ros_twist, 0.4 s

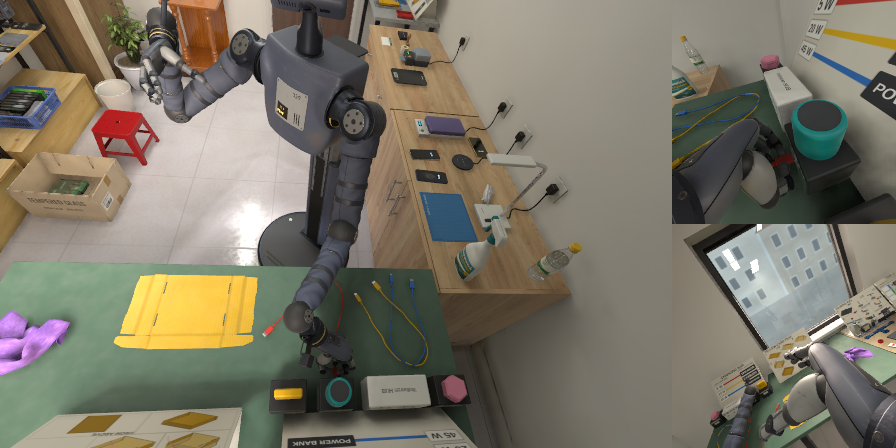R 377 -107 484, -4 93 -35, 99 10 14, 96, tips 15 -12 123, 21 106 124, 4 106 125, -13 107 122, -28 104 102. L 512 568 32, 33 31 -89, 69 -73 0, 2, tips 16 -34 106, 18 -58 108, 6 -45 62, -10 -44 55, -22 -42 51. Base. Camera 690 571 917, -51 -29 -81, -64 76 13

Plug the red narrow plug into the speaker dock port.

right_twist: {linear: {x: 0.000, y: 0.000, z: 0.000}, angular: {x: 0.00, y: 0.00, z: 0.00}}
right_gripper: {position: 0.096}
right_thumb: {thumb_x: 0.000, thumb_y: 0.000, thumb_z: 0.000}
right_index: {index_x: 0.000, index_y: 0.000, index_z: 0.000}
right_middle: {middle_x: 0.000, middle_y: 0.000, middle_z: 0.000}
right_ring: {ring_x: 0.000, ring_y: 0.000, ring_z: 0.000}
right_little: {little_x: 0.000, little_y: 0.000, little_z: 0.000}
left_twist: {linear: {x: 0.004, y: 0.006, z: 0.001}, angular: {x: 0.00, y: 0.00, z: 0.00}}
left_gripper: {position: 0.000}
left_thumb: {thumb_x: 0.000, thumb_y: 0.000, thumb_z: 0.000}
left_index: {index_x: 0.000, index_y: 0.000, index_z: 0.000}
left_middle: {middle_x: 0.000, middle_y: 0.000, middle_z: 0.000}
left_ring: {ring_x: 0.000, ring_y: 0.000, ring_z: 0.000}
left_little: {little_x: 0.000, little_y: 0.000, little_z: 0.000}
cmd_vel: {linear: {x: 0.000, y: 0.000}, angular: {z: 0.000}}
